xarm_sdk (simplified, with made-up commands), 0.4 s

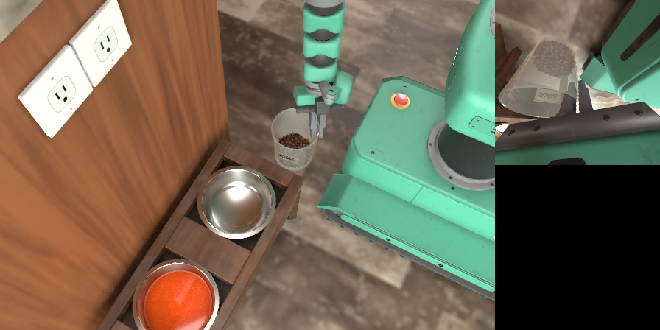R 341 118 234, -23 35 -91, -80 -60 -3, 7. Camera 193 707 1219, 23 -39 -89, -88 -48 -1
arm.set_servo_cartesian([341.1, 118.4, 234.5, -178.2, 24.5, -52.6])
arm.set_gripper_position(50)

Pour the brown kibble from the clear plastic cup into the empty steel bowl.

arm.set_servo_cartesian([337.0, 131.7, 294.2, -178.3, 24.5, -68.2])
arm.set_gripper_position(42)
